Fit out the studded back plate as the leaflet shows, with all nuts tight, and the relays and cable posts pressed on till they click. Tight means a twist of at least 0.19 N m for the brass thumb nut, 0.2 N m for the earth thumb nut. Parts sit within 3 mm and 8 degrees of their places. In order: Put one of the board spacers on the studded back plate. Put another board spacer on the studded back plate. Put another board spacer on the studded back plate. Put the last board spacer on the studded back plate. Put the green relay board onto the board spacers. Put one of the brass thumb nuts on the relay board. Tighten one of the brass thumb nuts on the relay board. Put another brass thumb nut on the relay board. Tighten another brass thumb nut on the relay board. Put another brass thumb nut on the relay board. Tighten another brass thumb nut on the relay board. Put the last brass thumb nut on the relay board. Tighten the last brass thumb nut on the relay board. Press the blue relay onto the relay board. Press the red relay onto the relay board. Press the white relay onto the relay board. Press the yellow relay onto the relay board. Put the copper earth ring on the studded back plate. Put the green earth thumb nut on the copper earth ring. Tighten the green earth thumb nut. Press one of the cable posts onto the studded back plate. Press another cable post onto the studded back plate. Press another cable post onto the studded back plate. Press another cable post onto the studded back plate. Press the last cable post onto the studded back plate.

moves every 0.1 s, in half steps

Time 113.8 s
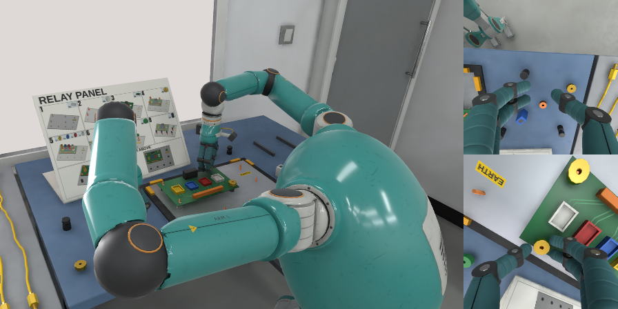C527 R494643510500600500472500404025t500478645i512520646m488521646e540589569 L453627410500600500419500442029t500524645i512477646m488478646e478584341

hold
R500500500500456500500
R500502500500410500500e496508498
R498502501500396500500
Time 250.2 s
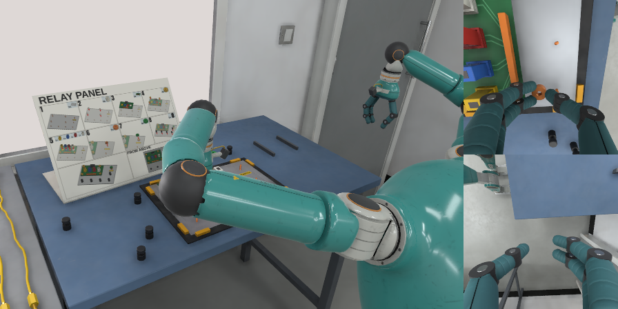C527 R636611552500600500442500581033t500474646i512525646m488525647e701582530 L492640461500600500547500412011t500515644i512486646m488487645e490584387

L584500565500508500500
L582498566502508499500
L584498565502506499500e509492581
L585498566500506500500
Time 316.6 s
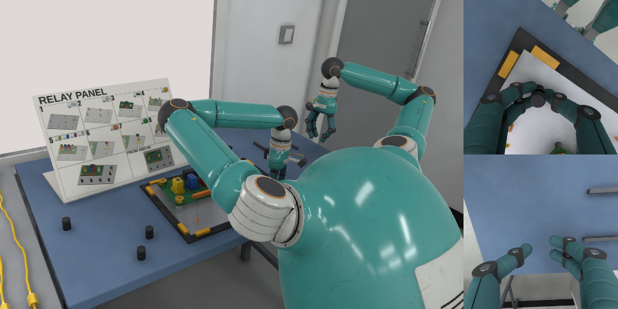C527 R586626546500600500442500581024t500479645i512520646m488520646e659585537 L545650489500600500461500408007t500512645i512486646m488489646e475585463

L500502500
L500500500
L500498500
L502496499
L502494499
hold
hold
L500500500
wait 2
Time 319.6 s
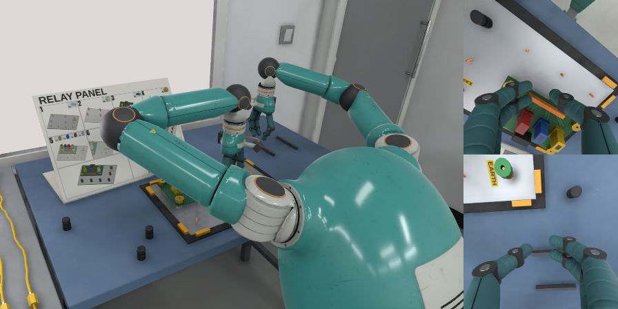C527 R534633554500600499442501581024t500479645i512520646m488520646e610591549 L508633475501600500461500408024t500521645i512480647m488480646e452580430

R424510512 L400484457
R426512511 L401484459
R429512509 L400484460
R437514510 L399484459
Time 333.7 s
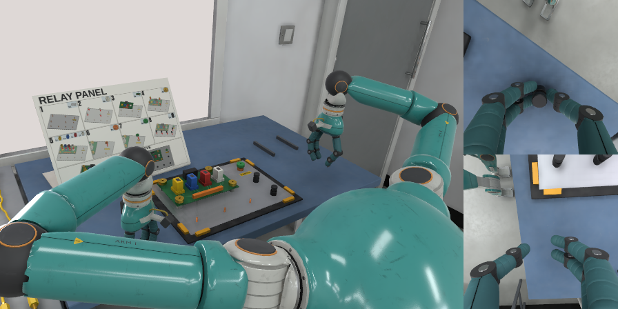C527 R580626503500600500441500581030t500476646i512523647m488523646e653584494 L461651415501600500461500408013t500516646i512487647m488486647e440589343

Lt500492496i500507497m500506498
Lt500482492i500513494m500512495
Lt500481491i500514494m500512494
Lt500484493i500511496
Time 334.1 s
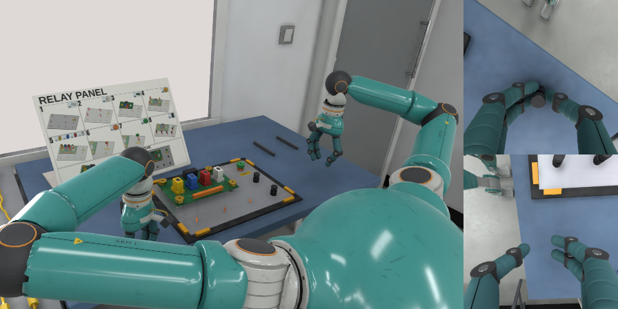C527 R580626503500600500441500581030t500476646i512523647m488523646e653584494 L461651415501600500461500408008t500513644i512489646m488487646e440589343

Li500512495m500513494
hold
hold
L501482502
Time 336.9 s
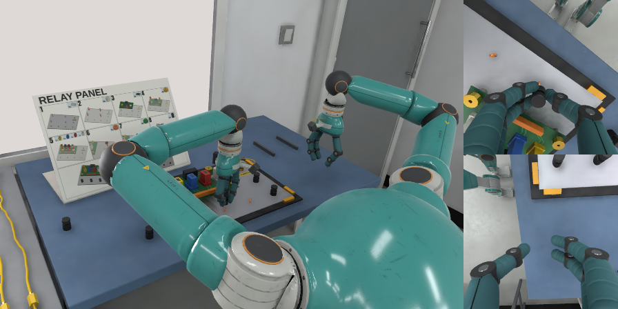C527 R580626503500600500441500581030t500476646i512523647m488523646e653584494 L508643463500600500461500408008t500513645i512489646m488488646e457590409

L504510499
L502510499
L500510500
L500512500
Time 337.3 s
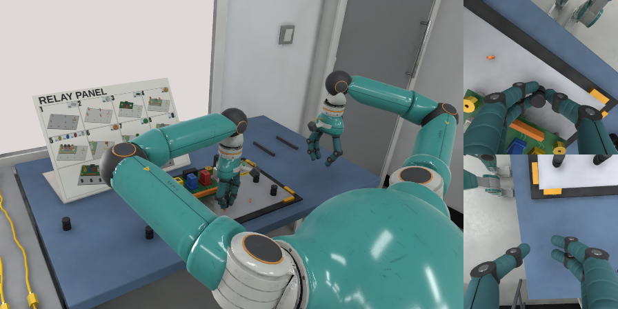C527 R580626503500600500441500581030t500476646i512523647m488523646e653584494 L509645463500600500461500408008t500513645i512489646m488488646e457591409

L500512500
L500510500
L500510500
L500510500
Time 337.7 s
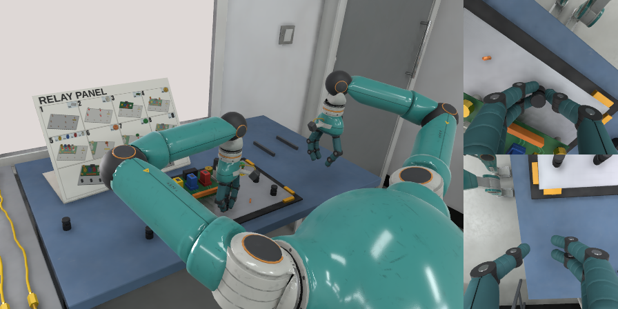C527 R580626503500600500441500581030t500476646i512523647m488523646e653584494 L509648463500600500461500408008t500513645i512489646m488488646e457592409

L500510500
L500512500
L500512500
L500510500
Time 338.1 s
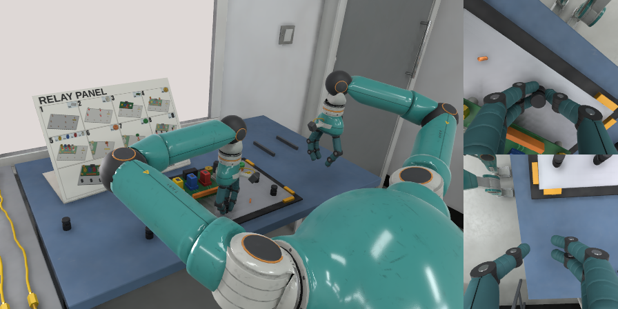C527 R580626503500600500441500581030t500476646i512523647m488523646e653584494 L509650463500600500461500408008t500513645i512489646m488488646e457594410

Lt500484493i500512495
Lt500482491i500513494m500516493
Lt500480490i500515493m500518492
L499500498t500479489i500516493
L499498498
L500496500
Lt500481491i500514494m500517493
Lt500480490m500518492
Lt500479489i500516493m500519491
hold
Lt500484493i500512495m500514494
Lt500494498i500504498m500505498
Lt500501500i500499500m500499500
Lt500502500i500498500m500498500
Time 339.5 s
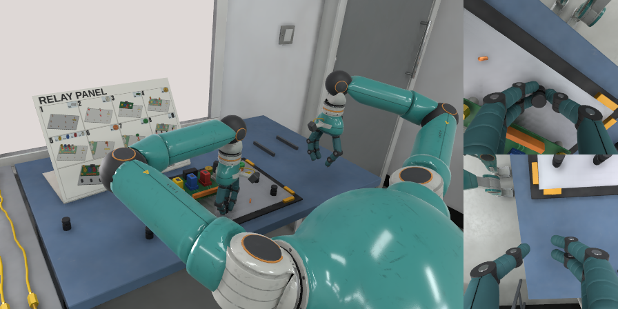C527 R580626503500600500441500581030t500476646i512523647m488523646e653584494 L509650463500600500461500408009t500514645i512489646m488487646e457594410

Lt500503500i500497500m500497500
Lt500504500i500496500m500496500
Lt500505500i500493500m500495500
Lt500503500
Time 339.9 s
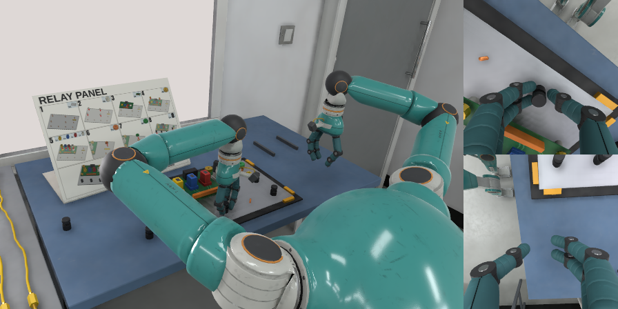C527 R580626503500600500441500581030t500476646i512523647m488523646e653584494 L509649463500600500461500408018t500519645i512484646m488483646e457593410

Lm500498500
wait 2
Lt500501500
L500498500
L500484500
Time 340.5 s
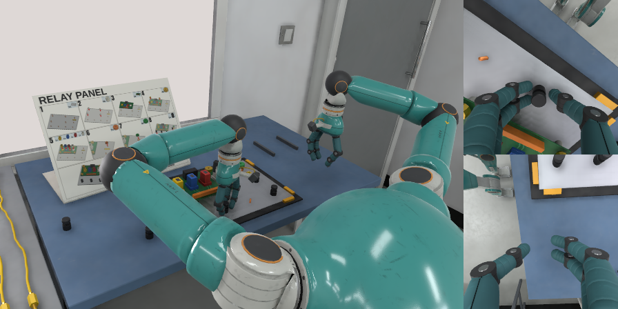C527 R580626503500600500441500581030t500476646i512523647m488523646e653584494 L509649463500600500461500408023t500521645i512480646m488481646e457593410

L499468498t500501500i500499500m500499500
L494460495
L484460489
L460468477
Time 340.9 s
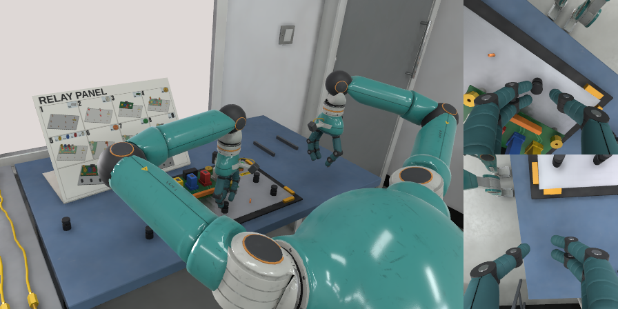C527 R580626503500600500441500581030t500476646i512523647m488523646e653584494 L507641462500600500461500408025t500521645i512479646m488480647e456590408

L434480462
L419488453e456494428
L414492452e457492420
L413496451
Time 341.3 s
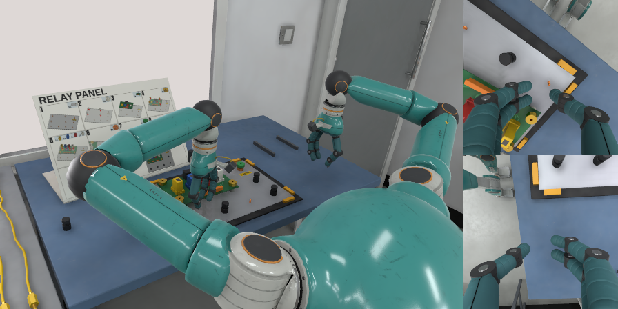C527 R580626503500600500441500581030t500476646i512523647m488523646e653584494 L490638453500600500461500408025t500521645i512479646m488480647e447588393

L414496449
L414496449
L414496452
L419498456
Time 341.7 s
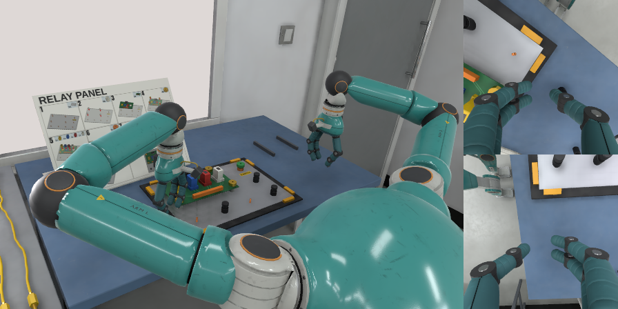C527 R580626503500600500441500581030t500476646i512523647m488523646e653584494 L471637442500600500461500408025t500521645i512479646m488480647e440589374

L429504459
L451514472
L475520486e499498478
L489514496
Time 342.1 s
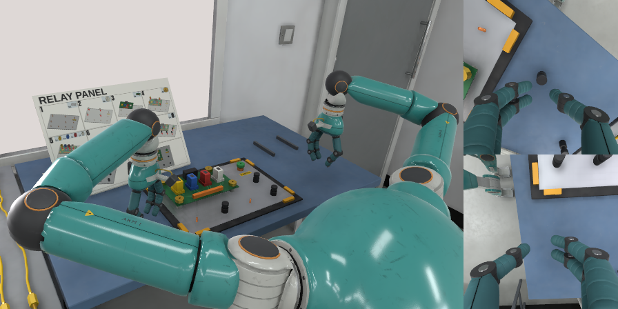C527 R580626503500600500441500581030t500476646i512523647m488523646e653584494 L460640436500600500461500408025t500521645i512479646m488480647e439589364

hold
hold
hold
L511512494
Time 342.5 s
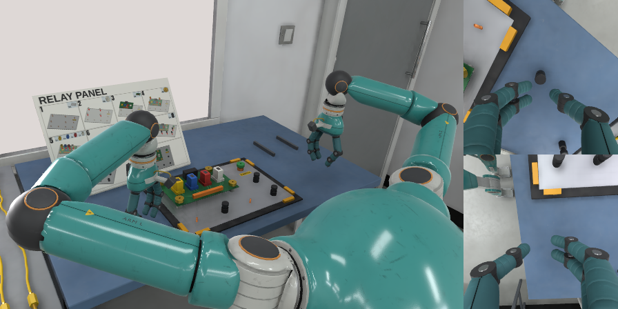C527 R580626503500600500441500581030t500476646i512523647m488523646e653584494 L460640435500600500461500408025t500521645i512479646m488480647e439589364

L519526488
L513536490499500498500
L505540496
L503540500
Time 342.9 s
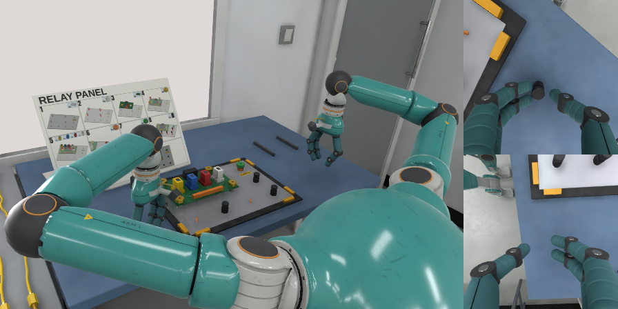C527 R580626503500600500441500581030t500476646i512523647m488523646e653584494 L462648434500600499461500408025t500521645i512479646m488480647e438591363

L501532502
L500518500
hold
L500500500
Lt500496500i500504500m500504500
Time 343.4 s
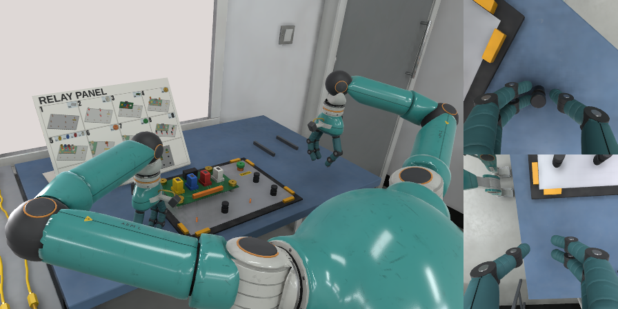C527 R580626503500600500441500581030t500476646i512523647m488523646e653584494 L462652434500600500461500408025t500521645i512479646m488480647e438593363

Lt500495500m500505500
Li500504500
Lt500495500i500505500m500505500
Lt500495500m500505500
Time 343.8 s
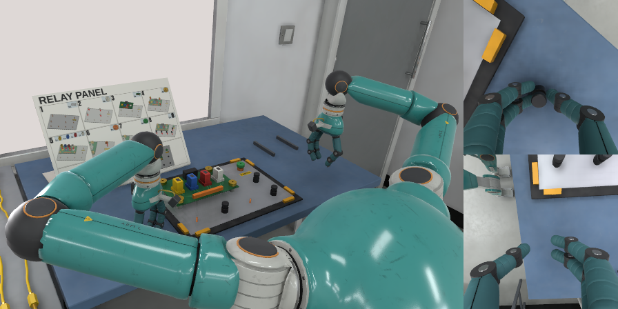C527 R580626503500600500441500581030t500476646i512523647m488523646e653584494 L462652434500600500461500408014t500516645i512484646m488485647e438593363

Li500504500m500505500
Lt500501500i500502500m500500499
Lt500491496i500506498m500507497
Lt500482492i500513495m500514494
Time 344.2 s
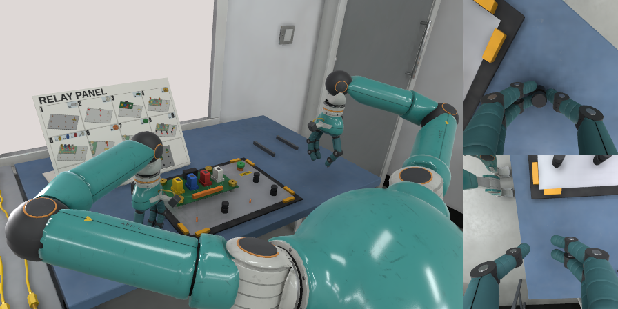C527 R580626503500600500441500581030t500476646i512523647m488523646e653584494 L462652434500600500461500408011t500514645i512486646m488486646e438593363

Lt500475487i500518492m500519492
Lt500478488
Lm500520492
Lm500520491
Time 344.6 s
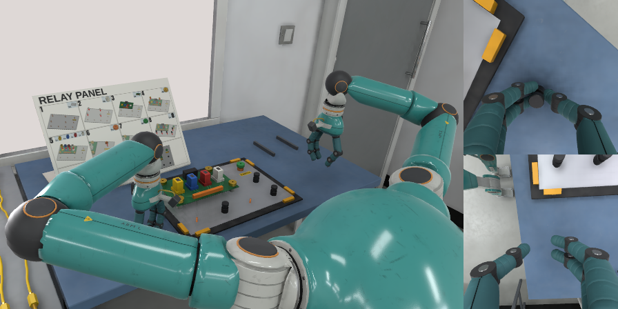C527 R580626503500600500441500581030t500476646i512523647m488523646e653584494 L462652434500600500461500408007t500511644i512488646m488487646e438593363

Lt500480490
hold
hold
L500482500
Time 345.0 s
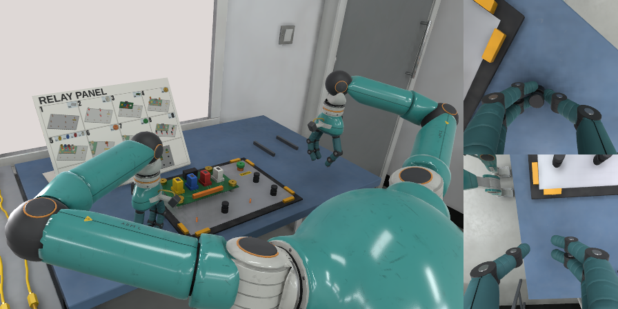C527 R580626503500600500441500581030t500476646i512523647m488523646e653584494 L462651434500600499461500408007t500511644i512488646m488487646e438593363

L504462502503500500500
L524450515
L547448529
L567460545
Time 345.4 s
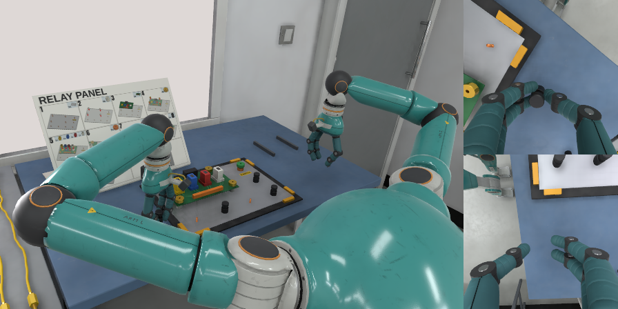C527 R580626503500600500441500581030t500476646i512523647m488523646e653584494 L469641438500600501461501408007t500511644i512488646m488487646e439590368

L580478553e518488584
L584492555e523492588
L576502551e525500579
L551516534500500500500e518506554
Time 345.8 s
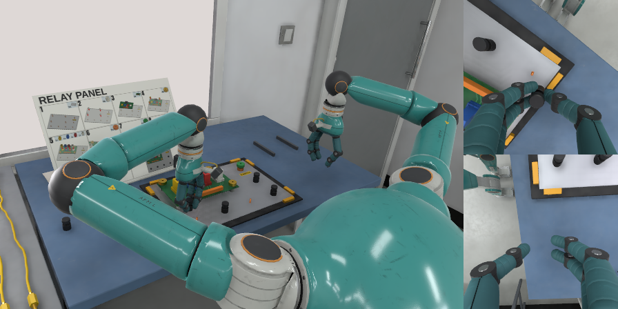C527 R580626503500600500441501581030t500476646i512523647m488523646e653584494 L486640449500600500461500408007t500511644i512488646m488487646e444589386

L525524516
L509518506
hold
L500500500
hold
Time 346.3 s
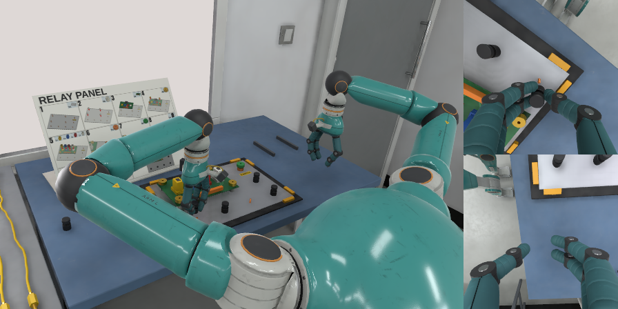C527 R580626503500600500441500581030t500476646i512523647m488523646e653584494 L488643451500600501461500408007t500511644i512488646m488487646e445590390

hold
L503500498
L508502497
L509504496
L508506497
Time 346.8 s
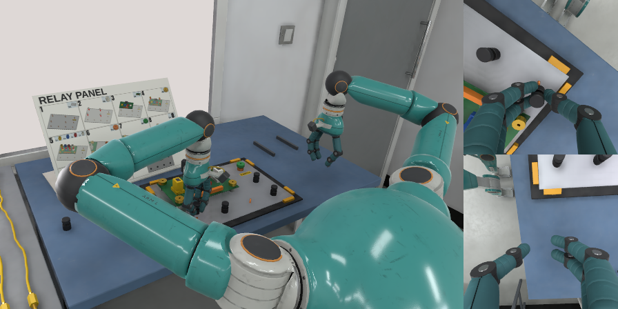C527 R580626503500600500441500581030t500476646i512523647m488523646e653584494 L489643450500600501461501408007t500511644i512488646m488487646e445591390

L506508498
L503510500
L500510500
L500510500
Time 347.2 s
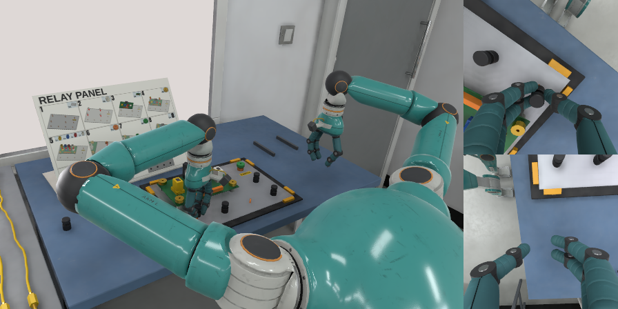C527 R580626503500600500441500581030t500476646i512523647m488523646e653584494 L490645450500600501461501408007t500512644i512488646m488487646e445591390

L500510500
L500512500
L500512500
L500510500
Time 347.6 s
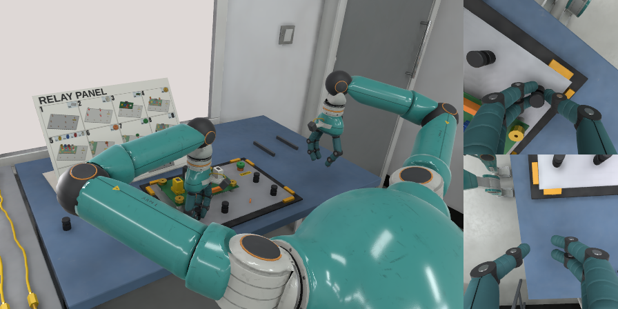C527 R580626503500600500441500581030t500476646i512523647m488523646e653584494 L490647450500600501461501408007t500512644i512488646m488487646e445593390

L500510500
L500512500
L500512500
L500510500t500481490i500517492m500521490
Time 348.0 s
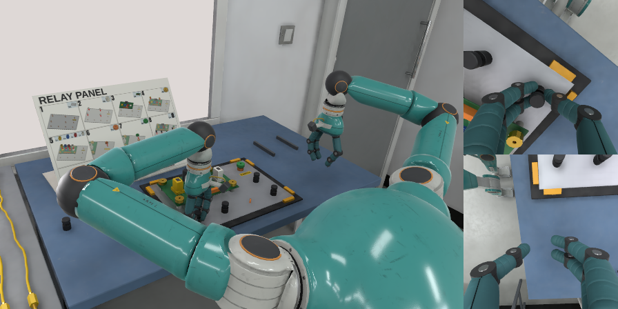C527 R580626503500600500441500581030t500476646i512523647m488523646e653584494 L490650450500600501461501408007t500512644i512488646m488487646e445594390

hold
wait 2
L499500498
L499498498
L500496500
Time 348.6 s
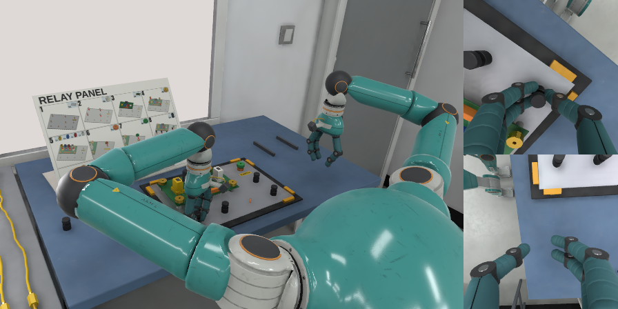C527 R580626503500600500441500581030t500476646i512523647m488523646e653584494 L490650450500600501461501408007t500512644i512488645m488488646e444594390

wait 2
Lt500489496i500508497m500510496
Lt500501500i500501500m500501500
Lt500501500i500499500m500499500
Lt500502500i500498500m500497500
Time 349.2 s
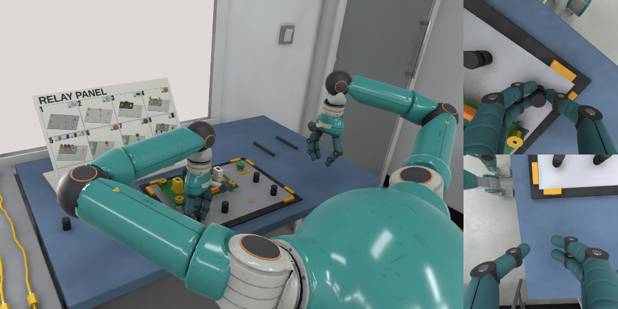C527 R580626503500600500441500581030t500476646i512523647m488523646e653584494 L490650450500600501461501408011t500514645i512487646m488486647e445594390

Lt500503499i500497499m500496499
Li500497499
Li500497500
Li500498500m500499500
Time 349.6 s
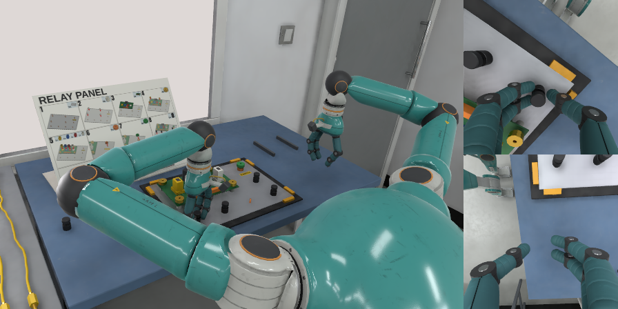C527 R580626503500600500441500581030t500476646i512523647m488523646e653584494 L490649450500600501461501408017t500517644i512484645m488483646e445594390

Lt500501500
Lt500502501m500499501
L500492500t500503501i500498501
L502474499m500499501
L496462498t500503501i500497501m500498500
L486458498497500500500
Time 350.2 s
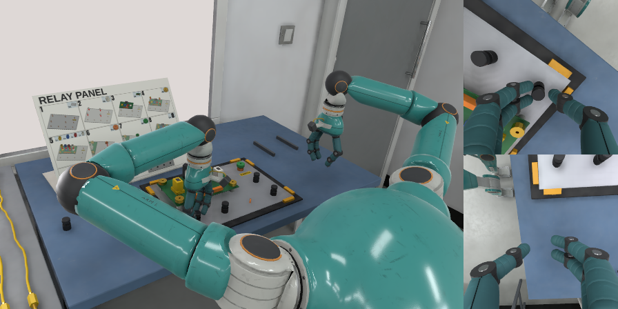C527 R580626503500600500441500581030t500476646i512523647m488523646e653584494 L490645450500600501461501408022t500520645i512481646m488481647e445592390

L464464495
L432476489500500500500
L409486486e482490443
L399492486
